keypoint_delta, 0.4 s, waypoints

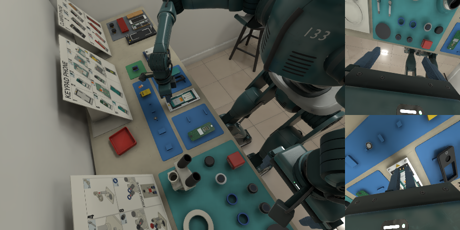R -114 622 481, -1 100 0, -9 0 100, 14. L 176 435 61, 0 100 0, -38 0 93, 110. Base. Camera 665, -13 84 53, 99 15 0

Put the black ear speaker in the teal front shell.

R517512496511499506495500493 L500500500 B500500500
